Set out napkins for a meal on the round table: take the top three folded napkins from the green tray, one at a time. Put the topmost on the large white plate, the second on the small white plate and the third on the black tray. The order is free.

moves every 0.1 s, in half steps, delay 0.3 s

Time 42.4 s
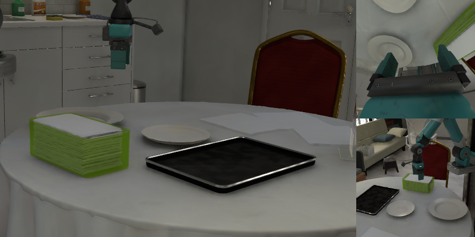C513 R463558653500600500499500400094e411451648

hold
R497502492
R492504483
R488506469500496500500
R485510457500490500493
R479514442500480500500
R472516431500470500494
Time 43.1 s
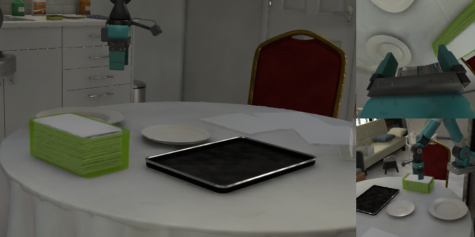C513 R462559650500600500500500400094e410451646

R471516425500466500500
R471518421500466500493
R471518421498466500500
R469518421498466500500
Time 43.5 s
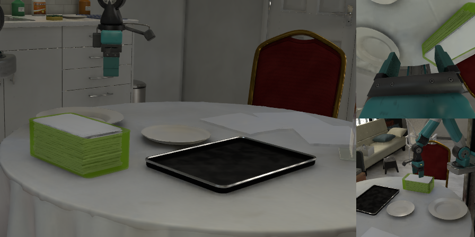C513 R457562636500600500519500402081e409450640

R469522423500464500500
R471528425500464500500
R474538434498464500500
R480550446498466500497
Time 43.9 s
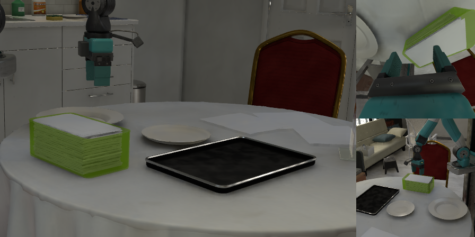C513 R451567619500600500543500410074e410451632

R488552463500468500500
R494548479500470500497
R497538490500480500500
R498528496500490500500
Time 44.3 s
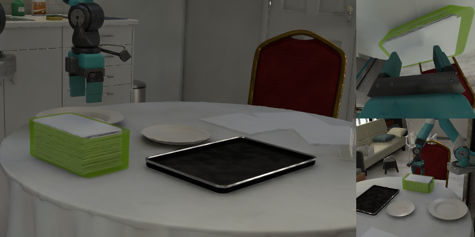C513 R446576607500600500564500423071e415456623

R500514500
hold
hold
hold
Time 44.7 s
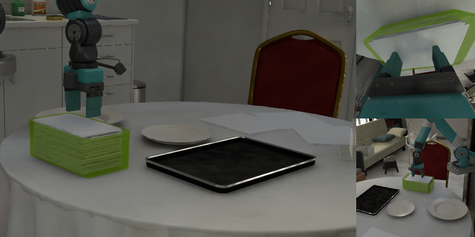C513 R446582606500600501572501430071e419460619

R498500500
R496504500
R494508499498500500500
R494510499
R494508499
R494508499
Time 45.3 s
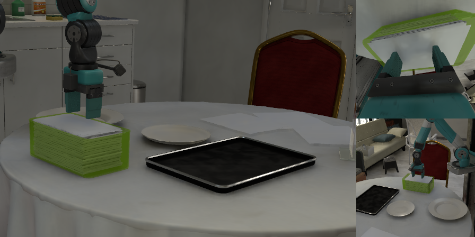C513 R445583606500600500571500430071e420460619

R496508500
R498510500
R500508500
R500508500
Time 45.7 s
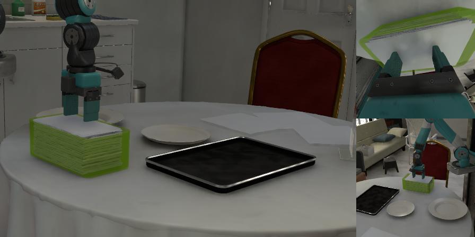C513 R444585606500600500571500430071e421462618

R500508500
R500508500
R500508500
R500508500
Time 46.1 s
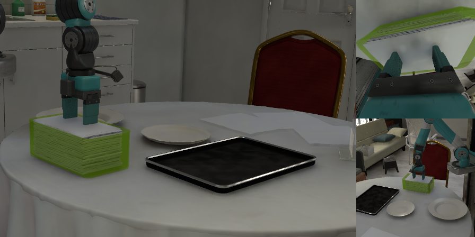C513 R444587606500600500571500430071e422463618

R500508500
R500498500
hold
hold
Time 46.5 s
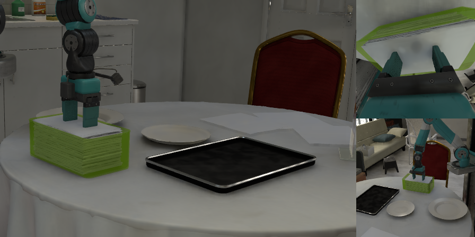C513 R444588606500600500571500430071e423464617

hold
hold
hold
R500502500500500500490
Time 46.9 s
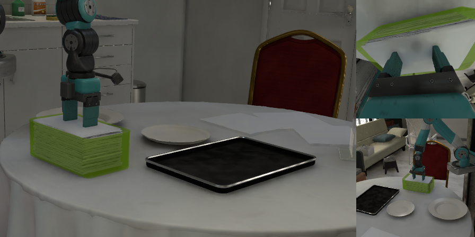C513 R444588606500600500571500430071e423463617

R500500500500500500490
R500500500500500500490
R500500502500500500490
R500502500500500500490
R500502500500500498490
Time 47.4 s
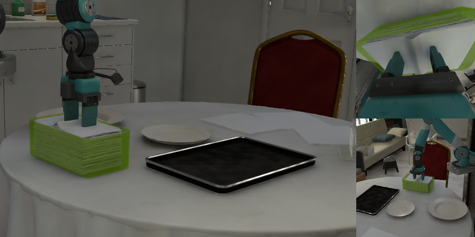C513 R444588606500600500571500430061e422463617

R500502500500502500490
R500500500500500500490
R500500500500500500490
R500500500500500500490
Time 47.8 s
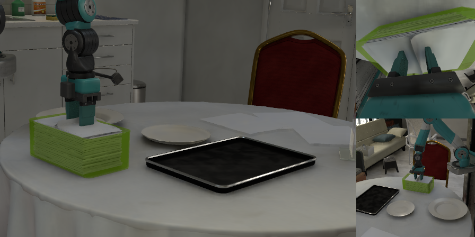C513 R444588606500600500571499430038e423463617

R500502500500500500490
R500502500500500500490
R500500500500500500491
R500500500500500500494
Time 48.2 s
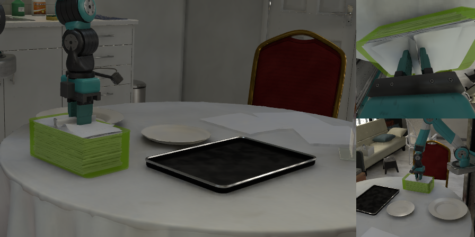C513 R444588606500600500571500430019e423463617

R500500500500500500495
hold
hold
hold
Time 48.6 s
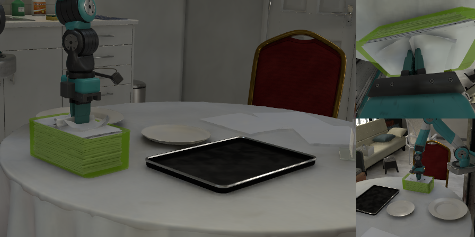C513 R444588606500600500571500430003e423463617

R498488500
R498474502
R500454502
R500438504
R498422516
R496418535
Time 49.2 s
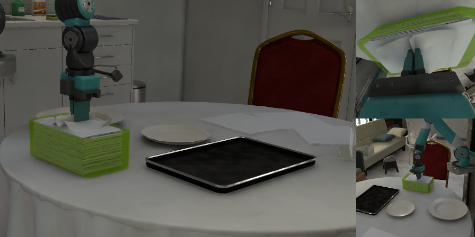C513 R444584606500600500571500430003e419460619

R491426561
R489446584
R487472598
R486490606
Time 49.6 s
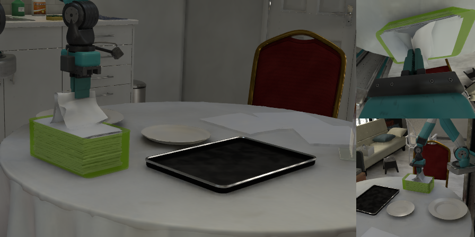C513 R443568611500600499571499430003e405450630

R486500608
R486504608
R486510606
R486512606
